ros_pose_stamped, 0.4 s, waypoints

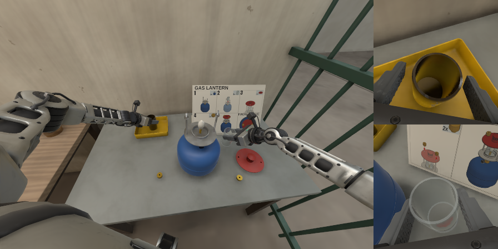R 576 -65 127, 43 65 -63, 83 -55 0, 57. L 605 404 76, 73 -16 -66, -21 -98 0, 80. Base. Head 17 45. Camera 118 23 607, 68 20 -71, 29 -96 0
right_pose: {position: {x: 0.5764, y: -0.0652, z: 0.1269}, orientation: {x: -0.795, y: -0.426, z: -0.380, w: 0.202}}
right_gripper: {position: 0.0573}
left_pose: {position: {x: 0.6052, y: 0.4042, z: 0.0756}, orientation: {x: 0.906, y: -0.095, z: 0.410, w: 0.044}}
left_gripper: {position: 0.0804}
base: {forward: 0.0000, left: 0.0000, turn_left: 0.000}
head: {pan: 0.293, tilt: 0.784}

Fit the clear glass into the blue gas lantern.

right_pose: {position: {x: 0.5635, y: -0.0526, z: 0.2626}, orientation: {x: -0.827, y: -0.370, z: -0.386, w: 0.174}}
right_gripper: {position: 0.0525}
left_pose: {position: {x: 0.5440, y: 0.4157, z: 0.1181}, orientation: {x: 0.924, y: -0.053, z: 0.375, w: 0.053}}
left_gripper: {position: 0.0754}
base: {forward: -0.0001, left: 0.0000, turn_left: 0.000}
head: {pan: 0.291, tilt: 0.783}
